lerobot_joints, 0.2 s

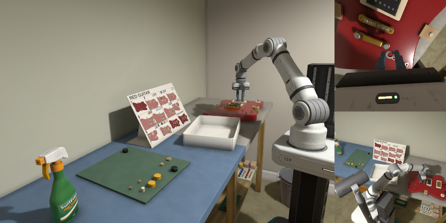R joints 125 40 77 0 63 -165, -307 -516 122, 0 0 -100, -64 77 0, 22. Torso joints 513. Base. Camera 1205 230 501, -69 -68 -26, -69 72 -5
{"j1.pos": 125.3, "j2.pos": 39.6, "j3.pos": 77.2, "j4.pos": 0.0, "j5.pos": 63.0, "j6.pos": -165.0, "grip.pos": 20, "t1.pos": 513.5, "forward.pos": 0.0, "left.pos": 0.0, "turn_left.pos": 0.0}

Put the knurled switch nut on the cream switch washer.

{"j1.pos": 125.3, "j2.pos": 39.6, "j3.pos": 77.2, "j4.pos": 0.0, "j5.pos": 63.0, "j6.pos": -165.0, "grip.pos": 15, "t1.pos": 513.5, "forward.pos": -43.2, "left.pos": -0.6, "turn_left.pos": -0.5}
